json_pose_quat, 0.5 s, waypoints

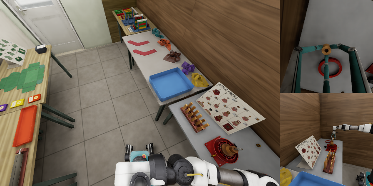R -239 -891 69, 0 0 -100, 97 23 0, 27, tips 0 -20 198, 18 10 199, -16 10 199. Base. Camera 109 -16 1050, 53 -1 -85, -3 -100 -1
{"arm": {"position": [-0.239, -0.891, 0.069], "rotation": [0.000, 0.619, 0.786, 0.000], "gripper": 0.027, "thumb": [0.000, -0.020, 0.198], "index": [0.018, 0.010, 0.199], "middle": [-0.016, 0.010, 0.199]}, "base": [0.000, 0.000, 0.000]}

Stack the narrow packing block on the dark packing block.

{"arm": {"position": [-0.094, -0.825, 0.164], "rotation": [0.000, 0.789, 0.615, -0.001], "gripper": 0.012, "thumb": [0.000, -0.003, 0.192], "index": [-0.007, -0.004, 0.190], "middle": [0.007, -0.004, 0.189]}}
